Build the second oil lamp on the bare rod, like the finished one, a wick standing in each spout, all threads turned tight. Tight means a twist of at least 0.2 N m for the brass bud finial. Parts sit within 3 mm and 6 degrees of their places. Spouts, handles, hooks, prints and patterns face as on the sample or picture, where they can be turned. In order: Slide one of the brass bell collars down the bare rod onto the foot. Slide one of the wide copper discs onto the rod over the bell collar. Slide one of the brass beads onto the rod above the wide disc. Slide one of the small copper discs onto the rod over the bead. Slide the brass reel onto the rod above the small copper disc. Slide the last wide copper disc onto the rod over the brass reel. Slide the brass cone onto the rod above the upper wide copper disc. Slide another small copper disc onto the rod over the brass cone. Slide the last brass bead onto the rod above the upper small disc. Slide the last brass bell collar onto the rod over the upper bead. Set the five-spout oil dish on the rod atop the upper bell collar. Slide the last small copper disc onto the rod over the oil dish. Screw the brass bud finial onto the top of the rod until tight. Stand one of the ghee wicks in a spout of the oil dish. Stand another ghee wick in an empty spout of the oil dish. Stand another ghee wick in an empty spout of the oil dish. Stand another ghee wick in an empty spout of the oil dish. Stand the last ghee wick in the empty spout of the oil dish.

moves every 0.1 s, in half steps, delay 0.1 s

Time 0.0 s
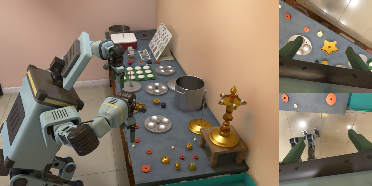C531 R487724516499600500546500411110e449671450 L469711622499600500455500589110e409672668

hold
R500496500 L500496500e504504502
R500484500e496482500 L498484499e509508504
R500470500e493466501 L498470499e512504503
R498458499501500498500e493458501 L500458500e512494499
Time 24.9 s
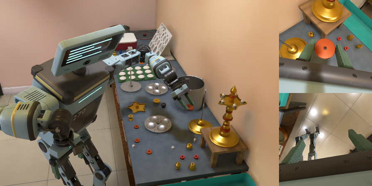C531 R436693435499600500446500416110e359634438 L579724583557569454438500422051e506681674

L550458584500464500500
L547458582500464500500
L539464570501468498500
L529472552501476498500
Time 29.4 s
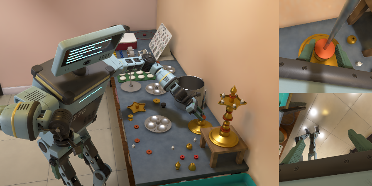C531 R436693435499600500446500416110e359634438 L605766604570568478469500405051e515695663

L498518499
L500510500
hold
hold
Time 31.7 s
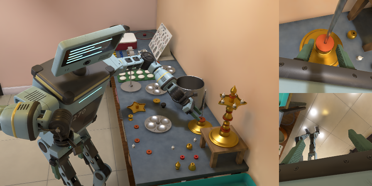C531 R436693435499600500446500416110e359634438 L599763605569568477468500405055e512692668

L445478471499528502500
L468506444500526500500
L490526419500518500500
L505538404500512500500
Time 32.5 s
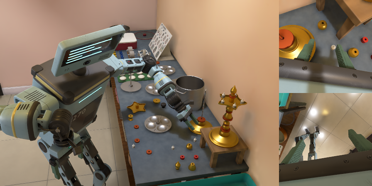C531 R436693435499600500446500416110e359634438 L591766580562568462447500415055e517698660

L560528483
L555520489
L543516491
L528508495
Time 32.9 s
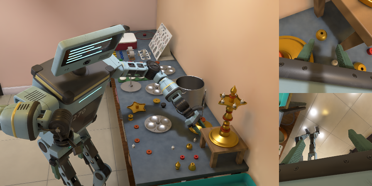C531 R436693435499600500446500416110e359634438 L603772575562568461447500415055e523703650

hold
hold
hold
L511518496
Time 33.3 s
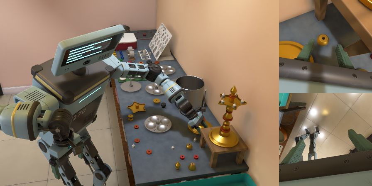C531 R436693435499600500446500416110e359634438 L607773574562568461447500415055e524704647

L525534489
L528538486
L527530488
L521524492
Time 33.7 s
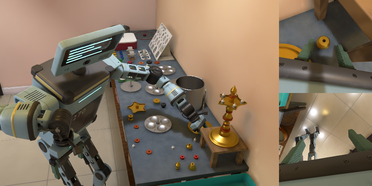C531 R436693435499600500446500416110e359634438 L611779572562568461447500415055e526707641

L516516494
L508508497
hold
hold
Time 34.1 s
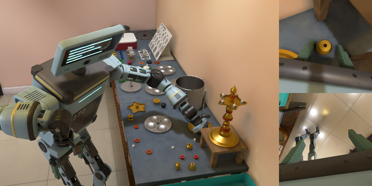C531 R436693435499600500446500416110e359634438 L614782571562568461447500415055e527709635

L500502500500500500460
L502502501500500500460
L500500500500500500460
L500500500500500500490
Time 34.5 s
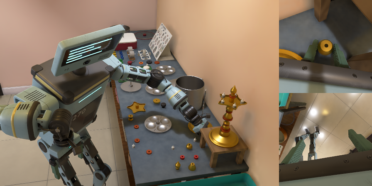C531 R436693435499600500446500416110e359634438 L614783571562568461447500415038e527709635

L497496501500500500490
L487484505500500500490
L475470511
L465460515e488474552
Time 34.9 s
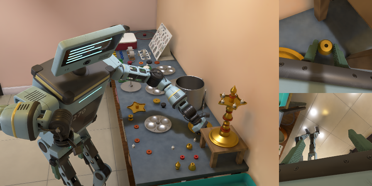C531 R436693435499600500446500416110e359634438 L612779572562568461447500415037e526708640

L455456517
L448460514
L444466512
L442474512
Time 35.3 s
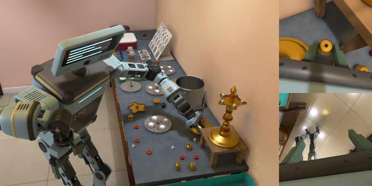C531 R436693435499600500446500416110e359635438 L602772575562568462447500415037e523704649

L442472512
L450462513
L465446515
L485426515
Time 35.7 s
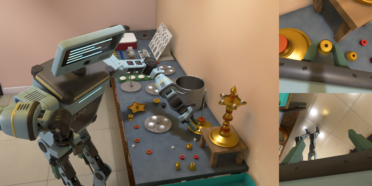C531 R436693435499600500446500416110e359635438 L590762579562568462447501415037e517697661

L499410517
L505404522
L508404527
L510408537
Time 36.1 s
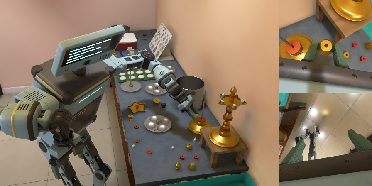C531 R436693435499600500446500416110e359635438 L590745583562568461447500415037e514691665

L509414548
L513424560
L515430570
L516438573500502500500
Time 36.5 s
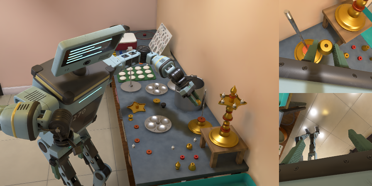C531 R436693435499600500446500416110e359634438 L592727594562568461446500416037e508683672

L515446570
L512460556
L508472536
L503486517
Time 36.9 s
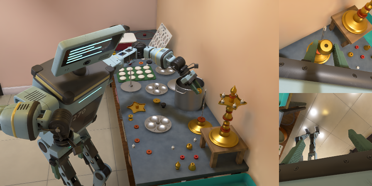C531 R436693435499600500446500416110e359635438 L595716608561569461445500416037e501678678

hold
hold
L503486499498500499500
L508470497497500497500
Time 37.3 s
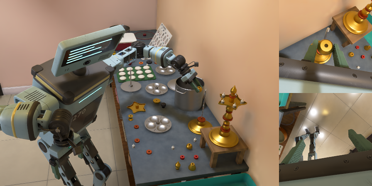C531 R436693435499600500446500416110e359635438 L596714609561568460446500416037e501678678

L513460495497500497500
L517458490497500497500
L527470484497500497500
L533486480497500497500
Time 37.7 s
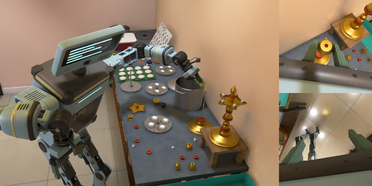C531 R436693435499600500446500416110e359634438 L600706607563566459445500416037e504679676

L530498481499500497500
L522500486499500497500
L510504493
L503506499
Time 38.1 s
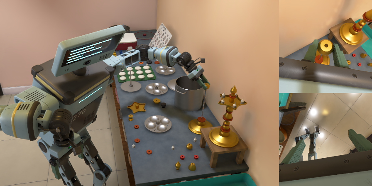C531 R436693435499600500446500416110e359634438 L605706603564565458445500416037e508681672

L500510500
L500512500
L497512501
L497514501
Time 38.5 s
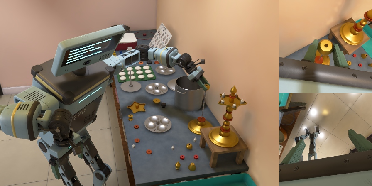C531 R436693435499600500446500416110e359634438 L605708604565564458445500416037e508681673

L497520503
L497526503
L495532502
L497536503
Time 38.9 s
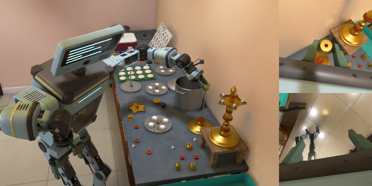C531 R435693435500600500446500416110e359634438 L605708604566561457446500416037e507681673

L497538503
hold
hold
L497520501
L497504501
